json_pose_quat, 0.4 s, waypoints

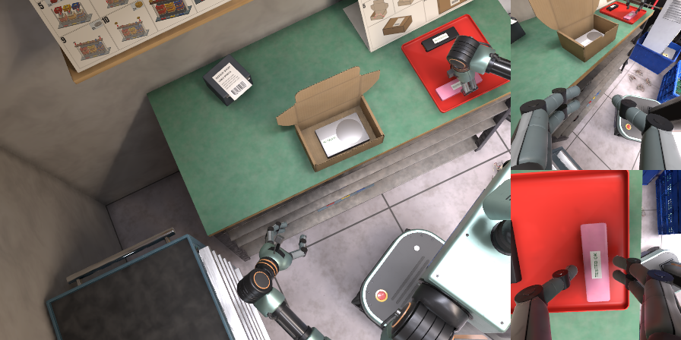R 355 -509 873, -9 -19 -98, -90 45 0, 51, tips 0 -36 145, 12 32 147, -12 32 146. L 459 207 977, 13 -75 -64, -98 -17 0, 46, tips 0 32 145, 12 -30 147, -12 -31 147. Base. Camera 209 355 2571, 27 -14 -95, -77 -62 -13
{"right": {"position": [0.355, -0.509, 0.873], "rotation": [0.089, 0.524, -0.845, 0.056], "gripper": 0.051, "thumb": [0.000, -0.036, 0.145], "index": [0.012, 0.032, 0.147], "middle": [-0.012, 0.032, 0.146]}, "left": {"position": [0.459, 0.207, 0.977], "rotation": [0.273, 0.695, -0.582, 0.322], "gripper": 0.046, "thumb": [0.000, 0.032, 0.145], "index": [0.012, -0.030, 0.147], "middle": [-0.012, -0.031, 0.147]}, "base": [0.000, 0.000, 0.000]}

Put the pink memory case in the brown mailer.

{"right": {"position": [0.354, -0.509, 0.843], "rotation": [0.089, 0.529, -0.842, 0.057], "gripper": 0.053, "thumb": [0.000, -0.035, 0.145], "index": [0.012, 0.035, 0.146], "middle": [-0.012, 0.034, 0.146]}, "left": {"index": [0.012, -0.031, 0.147]}}
